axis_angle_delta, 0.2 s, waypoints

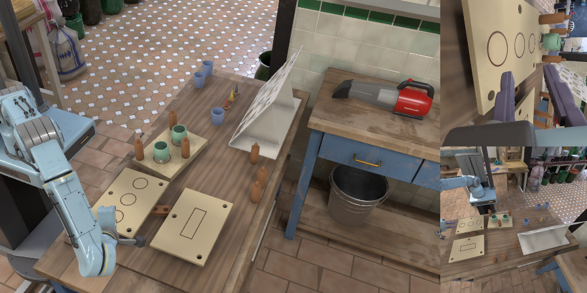R 529 -187 102, -37 82 -43, -18 39 90, 32. Base. Camera 1037 -729 1049, -25 69 -68, 93 37 4

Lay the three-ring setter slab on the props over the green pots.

position: -0.5 -2.3 -2.1; rotation: 0.65 0.24 -0.72 9.0
